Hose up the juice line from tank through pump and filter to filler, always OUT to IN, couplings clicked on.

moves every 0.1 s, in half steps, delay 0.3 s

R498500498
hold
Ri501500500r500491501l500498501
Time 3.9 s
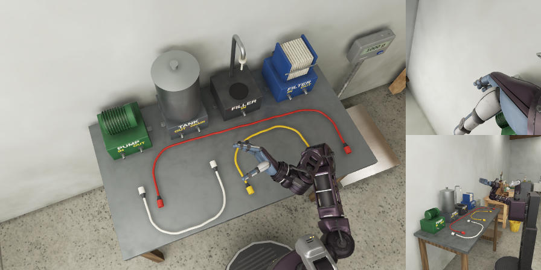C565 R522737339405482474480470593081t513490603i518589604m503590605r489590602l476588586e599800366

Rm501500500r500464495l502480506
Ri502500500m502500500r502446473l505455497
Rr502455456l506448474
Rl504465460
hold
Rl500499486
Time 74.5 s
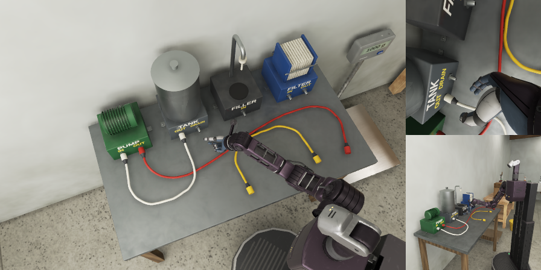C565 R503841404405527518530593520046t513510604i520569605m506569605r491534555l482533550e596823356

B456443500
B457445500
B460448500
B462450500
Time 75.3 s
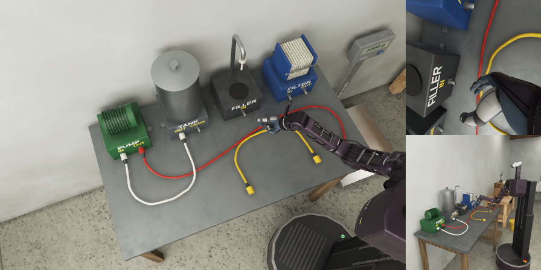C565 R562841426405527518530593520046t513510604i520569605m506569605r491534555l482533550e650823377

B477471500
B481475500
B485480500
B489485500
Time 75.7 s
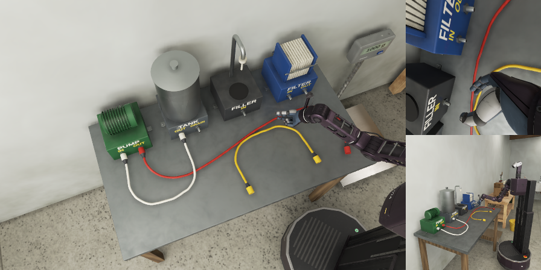C565 R580841433405527518530593520046t513510604i520569605m506569605r491534555l482533550e668823384

B493491500
hold
hold
hold
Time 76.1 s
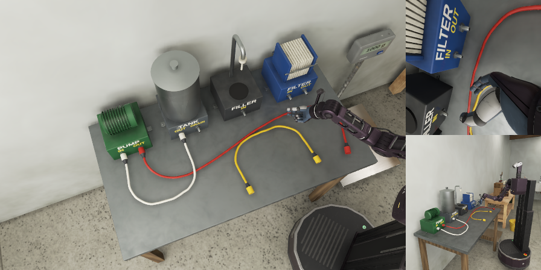C565 R588841436405527518530593520046t513510604i520569605m506569605r491534555l482533550e676823388

R500498498506498499500
R507494497513494498500
R510492492523490498500
R512490488531488498500
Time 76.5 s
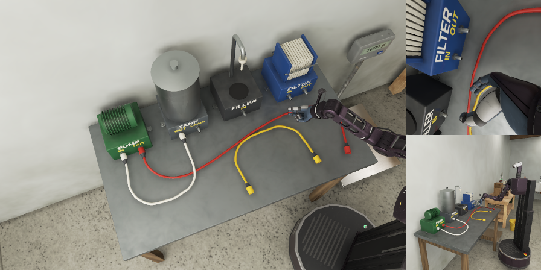C565 R587841436405527518530593521046t513510604i520569605m506569605r491534555l482533550e677824387

R517490487539482497500
R525492486543478496500
R533494486545474496500
R537494484545472496500e575494510
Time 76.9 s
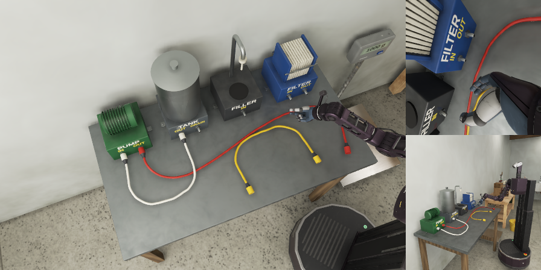C565 R590839435405525516530587539046t513510604i520569605m506569605r491534555l482533550e683825387

R541496487545470496500
R545500488545468496500
R547502488543466496500
R547502486542466495500
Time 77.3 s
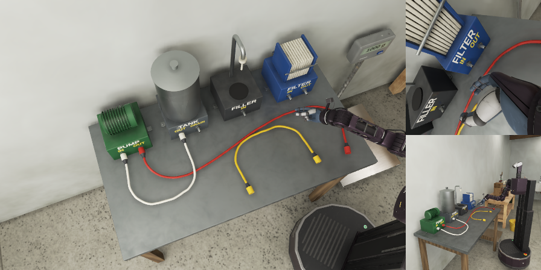C565 R597838432403525506521568570046t513510604i520569605m506569605r491534555l482533550e697824388

R549502487540464495500
R551504489540462495500
R551506489538462495500
R551506489538462495500
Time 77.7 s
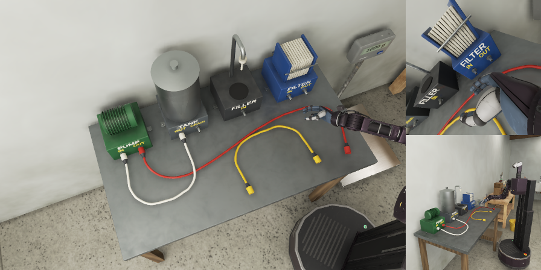C565 R608839429405529488500539592046t513510604i520569605m506569605r491534555l482533550e714818392

R551508489536460494500
R553508489534458494500
R553510489532456494500
R551510489530454493500
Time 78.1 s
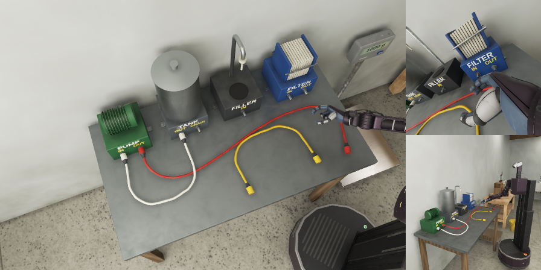C565 R619840426412538471474513596046t513510604i520569605m506569605r491534555l482533550e726806398

R549512489527454495500
R549512489527452495500
R549512489525452494500e501454529
R547514488522450492500e493460527
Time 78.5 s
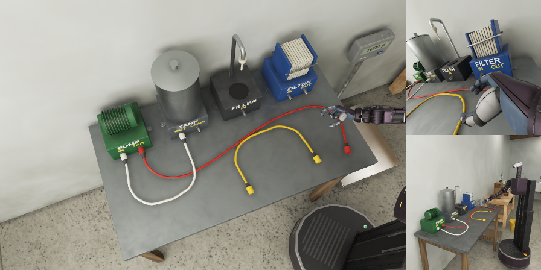C565 R631843424426550455445495583046t513510604i520569605m506569605r491534555l482533550e732793405

R543516488520450491500
R541516487518448491500
R539516487514448492500
R537516486512446492500
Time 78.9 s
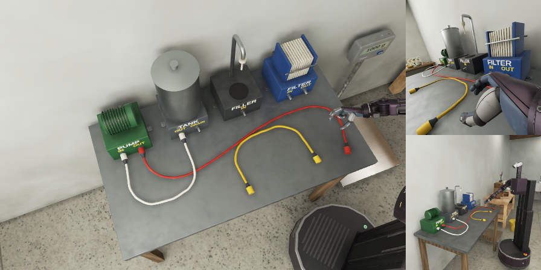C565 R642846421447562442419485557046t513510604i520569605m506569605r491534555l482533550e731785410

R533518488510448490500
R527518487506452489500
R523520484502462490500
R521524484501472494500
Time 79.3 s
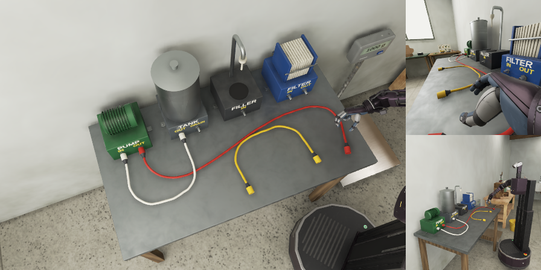C565 R651851419476570433403487522046t513510604i520569605m506569605r491534555l482533550e725783415

R517526483501484496500
R511522484
R504514489
hold
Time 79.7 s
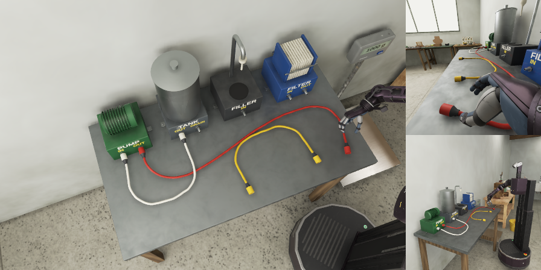C565 R656856416493572430400492501046t513510604i520569605m506569605r491534555l482533550e722787415

hold
hold
hold
hold
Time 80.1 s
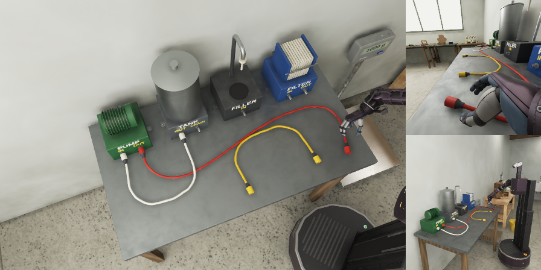C565 R657857415494572430400492500046t513510604i520569605m506569605r491534555l482533550e722788414

R500498500
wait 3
R494510487t500504500i500498500m500499500
R491520474t501513499i500494500m500494499r500500499l500500499
R486530463502500502500t500505500i500498500m500498500r500501500l501500500
R487532459502498502500t501515498i500492499m499492499r500500499l500500499
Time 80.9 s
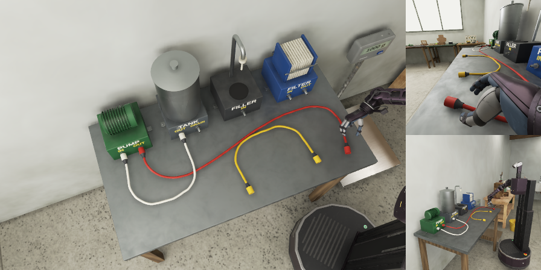C565 R657858414494572430400492500046t513510604i520568605m506569605r491534555l482533550e722788414

R490530464t499496501i500499500m500499501r500500501l500500501
R493526470t500502501i500496501m500496501
R496520477t499500501i500497501m500496501
R497516481t500504500i500495500
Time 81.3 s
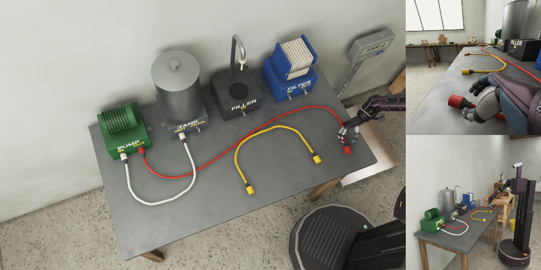C565 R654864407494572431400491499027t513522604i520562605m505562604r492534555l482533550e721793412

R498510489t500505500i500493500m500495500
Rt500505500i500494500m500495500
Rt500499500i500499500m500495500
Rm500495500
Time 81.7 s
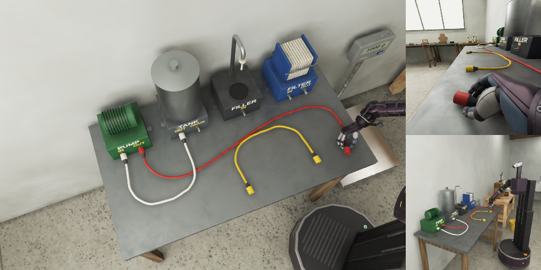C565 R654868403493572431400490500023t513522605i520557606m506558605r492534556l482533551e721795411

Rm500494499
R502500498m499494500
R502490498m499494500
R500474498m499495500
R498452498t501507499i500496499m500498499l500500499
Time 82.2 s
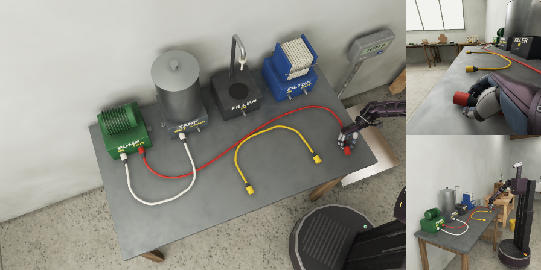C565 R654868403493572431400490499022t512521605i520557606m506554605r492534556l482533551e721795411

R498436498t501515496i499492498m500495497r500500498l501500498
R500432498t501516496i499492498m500495497
R500440498t501517495i499492498m500493496r500500497l501500498
R498454500t502519494i499490497m499492496l501500498
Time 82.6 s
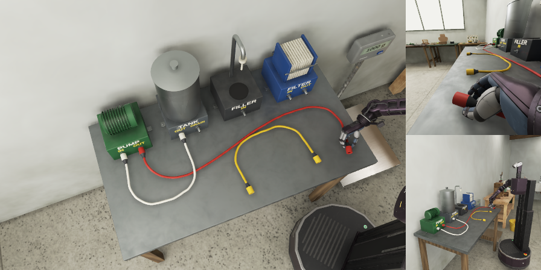C565 R654861403494572431400491499020t513521605i520556605m505551606r492534556l482533550e724787413

R498472498t503522492i499489496m499490495r500500498
R498486498t503524491i498487496m499489495r500500498l500500498
Rt503527489i498486495m500488494r500500498l500500498
Rt504527489i498485495m500487494r500500498
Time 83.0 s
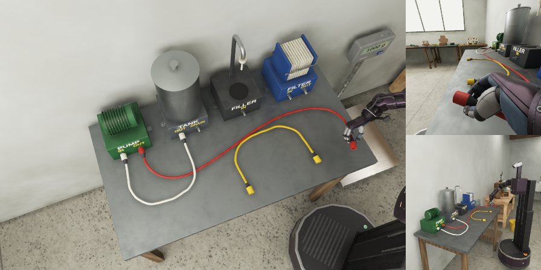C565 R654850403494572431400491499017t512523604i520555605m505551605r492534553l483533548e726778416

Rt503520493i498489497m500491496r500500498l500500498
R498500498500502500500t503519494r500500498
R496496499500506500500r500501498l500501498
R496492501500514500500
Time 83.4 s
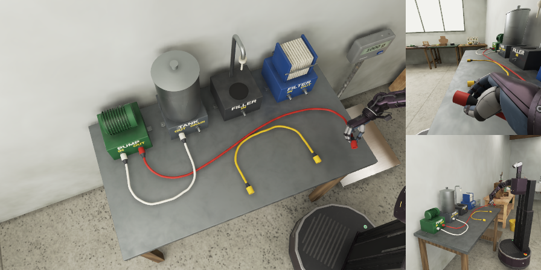C565 R654849403494572431400491499016t512524604i521555605m506551605r492533551l482533546e726778416

R489488504498524502500
R480488507497534504500
R467486512495542503500r500501499l500501499
R456486518493548503500t502521492e514504490
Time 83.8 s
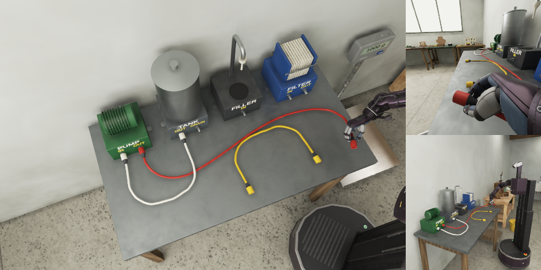C565 R653847404487571431401490509017t513524604i520555605m506551605r492534548l482534544e727775416

R449486525489552502500i499488496e515520484
R446486531487554502500r499501499
R445486535485554503500t503523491i498487495m499489494
R447486535483554503500t503526490i497486495m499488494
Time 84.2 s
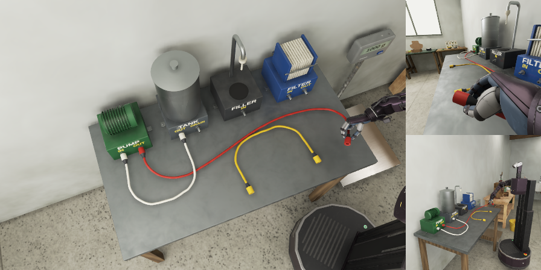C565 R644844408463567436410490542017t513524604i520555605m506551605r492535547l482535543e730775415

R450488538481552505500t504527489i497485495m499487494
R454488540481550505500
R456490541479550504500m498488494
R458490541477550504500
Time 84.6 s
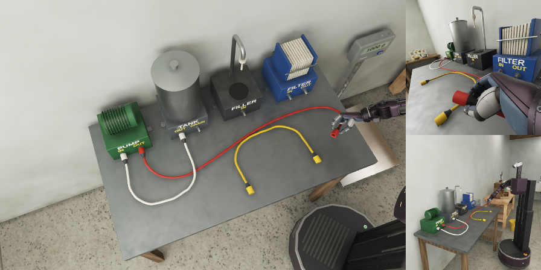C565 R632841416439559447432496574016t513524604i520555605m506551605r491536547l482535543e731783411

R464494542475550506500
R468496543473548505500t502524490i498486495m500490495r500501500
R472500540471548505500t502526490i498485495e476552477
R475502536471546505500t502524491i499486495
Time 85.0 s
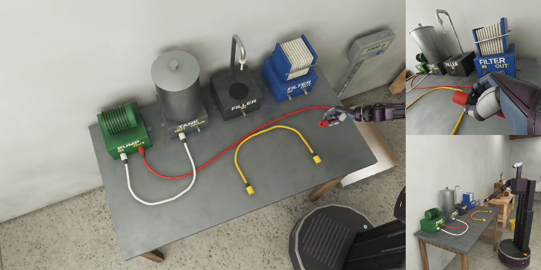C565 R624839424423551461458507591016t513524604i520555605m504550605r491536547l482535543e728795406

R477508535470546507500t501519494i499488497m500493497
R480512533468544506500
R480514529468544506500
R481518525466542506500i498489496
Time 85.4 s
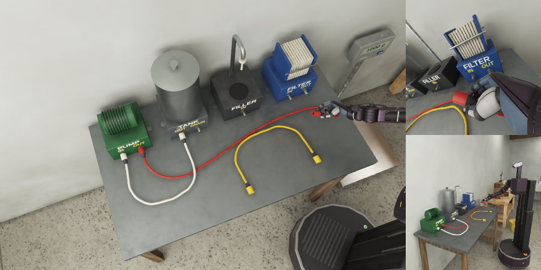C565 R618839433411541479490527596016t513524604i520555605m505550605r491536547l482535543e722806401

R482522521466542508500t502522492i498488496m499490495e450542475
R481524517466542508500
R481526515464540508500
R480528511464538508500
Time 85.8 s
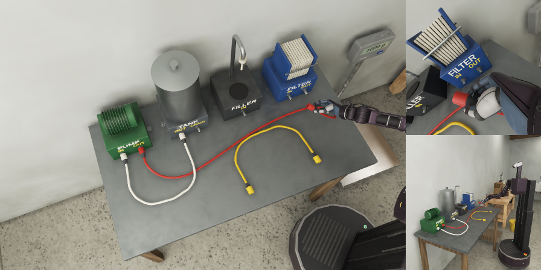C565 R614843440406534499516549585017t513523604i520555605m505550605r491536547l482535543e713816395

R476532508462538507500
R477532506462538507500
R475532506462538507500t502524492i499487496m500489496e425524468
R473530505464534506500t502522492i499488496m500490496e417522464
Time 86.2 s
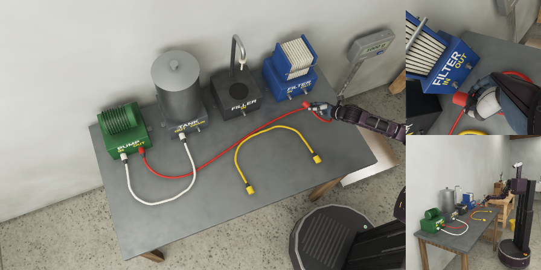C565 R610849444407531519536573558016t513524604i519555605m505550605r491536547l482535543e700823389

R470530511469528504500t502524492i499487496e418512473
R470528517475522506500t502522492i498488496e430498491
R476522522485512503500t502525491i498486496m499488495
R484512521494506501500t503528489i497485495m499487494
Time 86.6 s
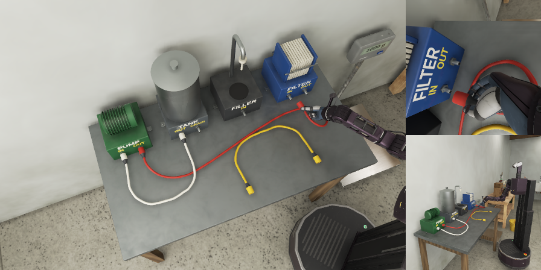C565 R604856446412533533543586527016t513524604i520555605m505550605r491536547l482535543e684827383

R492504513t503531487i497484494m499486493
R497500504t503524492i498487496m500489495
Rt502522492m500490495
hold
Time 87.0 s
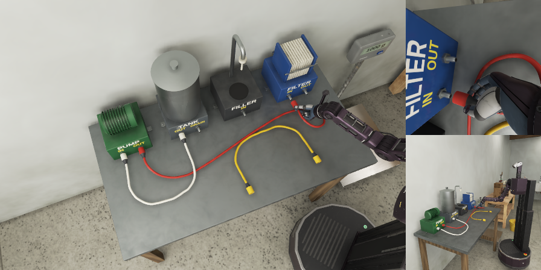C565 R600860451413535536543588518016t512524604i520555606m505550605r491536547l482535543e677825384

Rt503523492m500489495
hold
hold
R503498496
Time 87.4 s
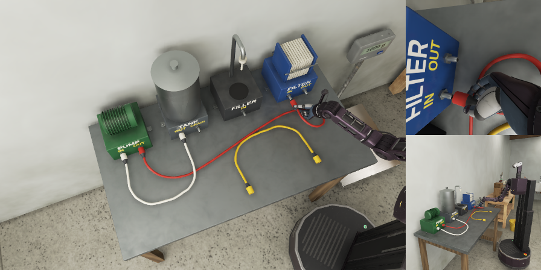C565 R600860451413535536543588518016t512524605i520555606m505550605r491536547l482535543e677825384

hold
hold
hold
R496500499500502500500
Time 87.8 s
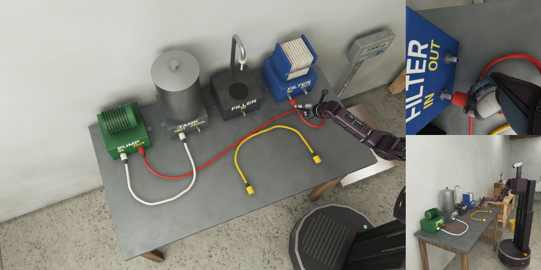C565 R601860451413535536543588518016t512523605i520554606m506550605r491536547l482535543e677825384

R492498501502506500500
R489498502504506501500
R493498507
R496498509
R496498509
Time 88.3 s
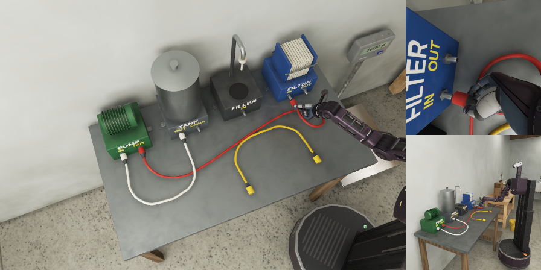C565 R600860451414534538543588518016t512523605i520554606m506550605r491536547l482535543e675825384

R496500509
R496498509
R497498508
hold
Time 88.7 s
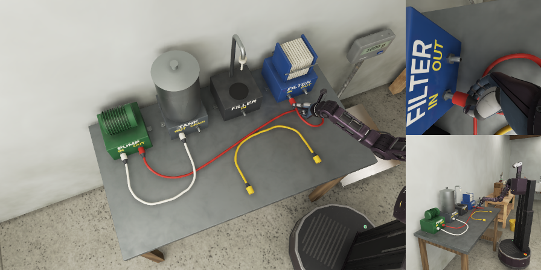C565 R599860453414534539543588518016t512523605i520554606m506550605r491536547l482535543e674824385

Rt503526490i498486495m499488494
Rt503529489i498485495m499487494
Rt504531487i497483494m498485493
R497498504t505536482i496481492m498483490
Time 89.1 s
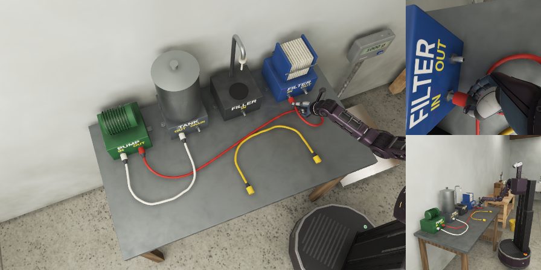C565 R598860454414534539543588518016t512523605i520554606m506550605r491536547l482535543e673823386

R497496506500502500500t506538481i496480492m498481490
R495496507498502500500i497479492
R492496511498502500500t507538481m501482490
R491496515t507539480i498479491
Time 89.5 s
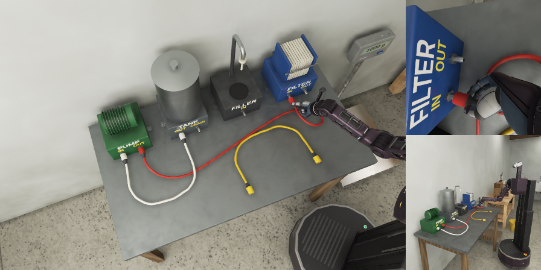C565 R598860455415534539544588518015t510524604i519554606m503549605r491536547l482535543e673823386

R491494517500504500500m499481489
R492496513
R489492514
R489490516502502502500
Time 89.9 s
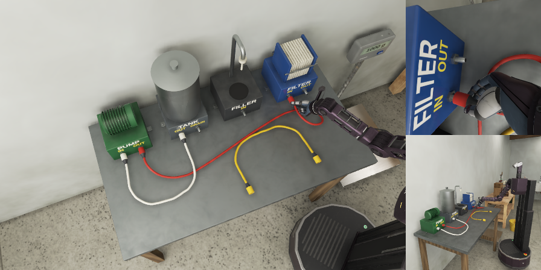C565 R597860456415535540544588516015t510524605i523553606m504549605r491536547l482535543e671822387

R488490520500502502500t509539480i491482493m499481490
R486490522
R485488526
R483488527
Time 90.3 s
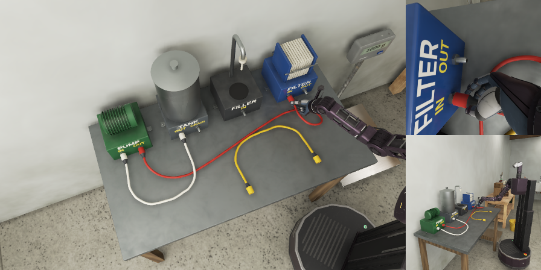C565 R597860457416537541545588513013t507524604i526550604m505548605r491536547l482535543e669821388

hold
hold
hold
hold
